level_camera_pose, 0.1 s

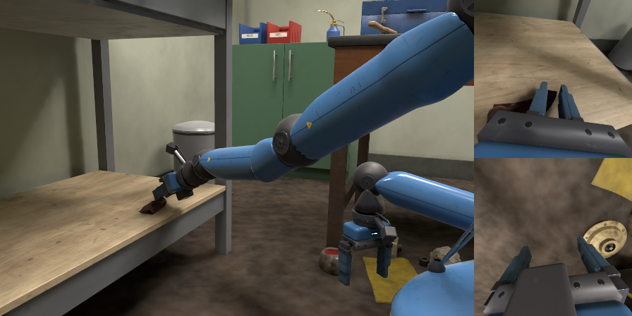R 292 433 851, 0 100 0, 93 0 36, 94. L -209 316 1098, -63 50 60, 69 0 72, 25. Camera 590, 0 19 98, 100 -1 0
R573608463500600500593500536094 L448579525437550560569500572025

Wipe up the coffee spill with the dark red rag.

L448579525437550560569500572032
